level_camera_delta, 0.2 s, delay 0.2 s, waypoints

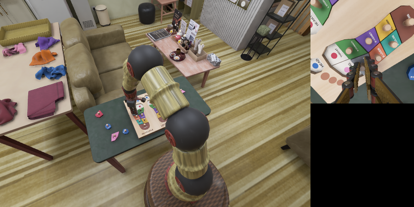R -151 910 548, 0 100 0, -12 0 -99, 10. Base. Camera 967, 0 83 56, 100 0 0

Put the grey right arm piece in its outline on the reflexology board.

R500500500500500500510 B500500500
